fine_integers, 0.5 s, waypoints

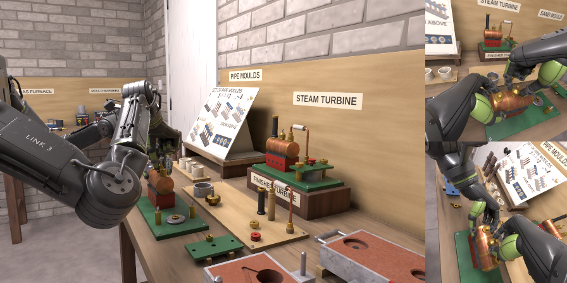R 457 14 979, 1 0 -100, 70 72 1, 6, tips 15 32 125, 16 63 126, 7 45 70, -9 41 62, -22 40 56. L 458 56 939, 1 -69 -72, -100 -1 0, 44, tips 15 -16 125, 21 -74 125, 4 -76 126, -13 -70 122, -27 -71 109. Camera 252 -819 1196, 40 90 -18, 91 -41 -1
45699,1362,97882,11785,29057,112,644,1539,3229,12474,1560,6257,12593,665,4489,6999,-949,4103,6215,-2165,4034,5613,45814,5619,93901,17865,-17644,7174,4367,1517,-1633,12456,2133,-7427,12509,400,-7573,12596,-1280,-6957,12198,-2739,-7108,10918

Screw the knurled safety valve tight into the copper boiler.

45694,1446,97886,11791,29052,111,580,176,3388,12437,2835,6122,12542,663,4481,7001,-953,4101,6185,-2135,4035,5570,45803,5630,93880,17867,-17654,7172,2867,1440,-3026,12256,2086,-6649,12364,425,-7060,12488,-1232,-6826,12166,-2737,-7090,10917
